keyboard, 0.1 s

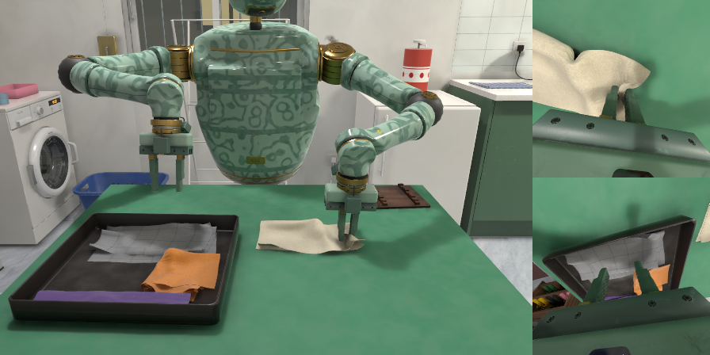R -230 353 877, -3 97 -23, 100 1 -7, 46. L 184 466 845, -2 100 0, 100 2 -2, 14. Base. Camera 479, 0 36 93, 100 1 0

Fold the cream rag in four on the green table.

L> a1 x1
